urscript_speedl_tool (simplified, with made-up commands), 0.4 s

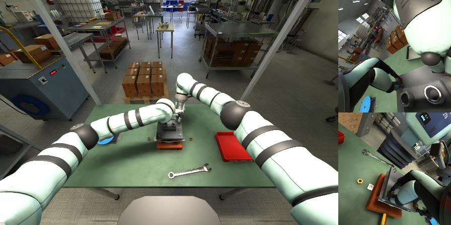R 56 478 387, 1 100 0, -31 0 -95, 5, tips 13 27 104, 13 51 105, 6 38 53. L -49 478 387, 0 100 0, 40 0 -92, 4, tips 13 -28 104, 13 -52 105, 6 -38 53. Base. Head 0 42. Camera 598, 0 73 69, 100 0 0

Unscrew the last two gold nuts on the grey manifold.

right: speedl(in_tool([-0.001, 0.004, -0.003, 0.00, 0.00, 0.42]), a=5)
right: rq_move(233)
right: set_thumb([0.002, -0.038, 0.011])
right: set_index([-0.005, 0.036, 0.012])
right: set_middle([0.000, 0.000, 0.000])
left: speedl(in_tool([0.000, -0.003, -0.002, -0.01, -0.01, 0.41]), a=5)
left: rq_move(236)
left: set_thumb([-0.003, 0.042, 0.013])
left: set_index([-0.006, -0.042, 0.013])
left: set_middle([0.000, 0.000, 0.000])
set_base([0.000, 0.000, 0.000])
set_head([0.00, 0.00])
